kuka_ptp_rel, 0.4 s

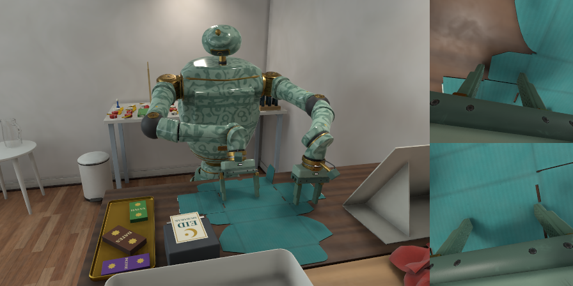R joints 88 19 -90 96 80 -98 110, 570 -40 18, 40 0 -92, 1 -100 0, 107. L joints 95 19 -91 54 117 -95 64, 658 155 25, 1 -7 -100, 0 -100 7, 58. Torso joints 207. Base. Camera 1383 -303 518, -92 19 -34, 21 98 0

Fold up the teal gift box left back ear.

R: GRIP(107.0)
L: PTP_REL {A1 -0.89, A2 -0.71, A3 0.07, A4 -1.28, A5 -0.81, A6 0.90, A7 -0.93}
